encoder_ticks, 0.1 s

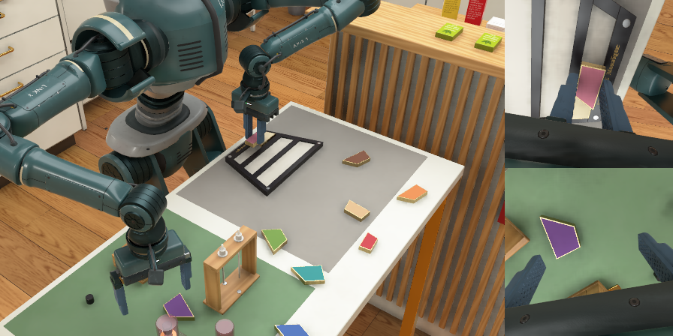R joints 97 89 -109 106 -94 79 -136, 362 -470 61, 0 -1 -100, -44 -90 1, 110. L joints 99 18 -116 140 77 -69 30, 215 62 49, 0 0 -100, -100 5 0, 26. Torso joints 437. Base. Camera 917 -964 911, -45 65 -61, 82 57 0
3153,3058,810,3255,983,2946,495,110,3169,2253,733,3642,2924,1262,2389,26,437,0,0,2048

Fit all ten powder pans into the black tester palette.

3153,3058,810,3254,984,2946,495,110,3164,2245,733,3636,2921,1261,2399,18,437,0,0,2048
